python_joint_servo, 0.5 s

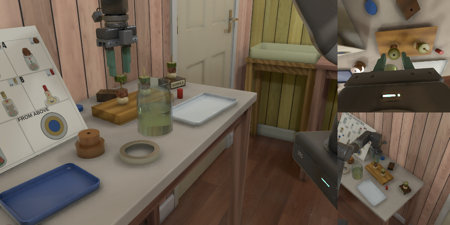R joints 16 49 53 0 79 26, 654 -233 133, 0 0 -100, -66 -75 0, 44. Torso joints 435. Camera 551 628 340, -4 -93 -37, -100 5 -2
arm.servo_j([0.271, 0.849, 0.918, 0.000, 1.375, 0.447])
arm.gripper.move(0.044)
torso.move(0.435)

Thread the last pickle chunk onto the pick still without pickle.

arm.servo_j([0.271, 0.850, 0.921, 0.000, 1.371, 0.447])
arm.gripper.move(0.015)
